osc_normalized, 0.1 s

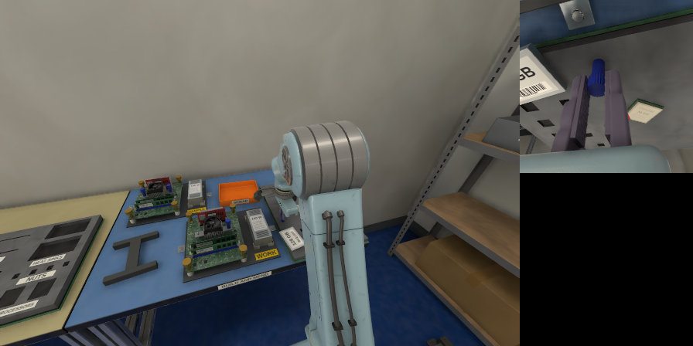R 493 -61 36, 0 0 -100, 100 -1 0, 15. Camera 26 160 528, 82 -23 -53, -28 -96 0

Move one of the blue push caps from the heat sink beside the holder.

[-0.001, -0.001, -0.004, 0.000, 0.000, 0.000, 0.27]
